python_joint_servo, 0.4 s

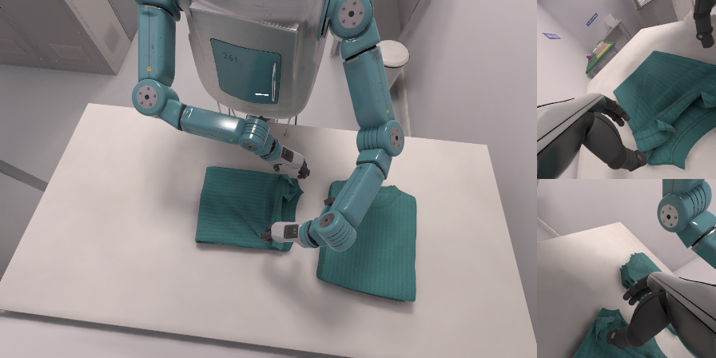R joints 65 -4 -90 87 63 -54 -5, 308 192 98, 0 0 -100, -9 100 0, 60, tips 15 10 125, 21 85 125, 4 85 125. L joints 47 36 -37 75 81 -77 -61, 518 233 97, 0 1 -100, -21 98 0, 61, tips 15 -9 124, 21 -85 125, 4 -85 125. Torso joints 354. Base. Camera 672 225 860, -38 -11 -92, -29 96 1
right.servo_j([1.140, -0.074, -1.572, 1.519, 1.094, -0.936, -0.082])
right.gripper.move(0.060)
right.move_thumb(0.015, 0.010, 0.125)
right.move_index(0.021, 0.085, 0.125)
right.move_middle(0.004, 0.085, 0.125)
left.servo_j([0.827, 0.636, -0.647, 1.312, 1.417, -1.350, -1.073])
left.gripper.move(0.061)
left.move_thumb(0.015, -0.009, 0.124)
left.move_index(0.021, -0.085, 0.125)
left.move_middle(0.004, -0.085, 0.125)
torso.move(0.354)
base.move(0.000, 0.000, 0.000)

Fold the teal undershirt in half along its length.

right.servo_j([1.104, -0.071, -1.595, 1.468, 1.113, -0.893, -0.170])
right.gripper.move(0.066)
right.move_thumb(0.015, 0.007, 0.124)
right.move_index(0.021, 0.088, 0.125)
right.move_middle(0.004, 0.088, 0.125)
left.servo_j([0.835, 0.577, -0.668, 1.222, 1.395, -1.318, -1.126])
left.gripper.move(0.066)
left.move_thumb(0.015, -0.006, 0.124)
left.move_index(0.021, -0.087, 0.125)
left.move_middle(0.004, -0.087, 0.125)
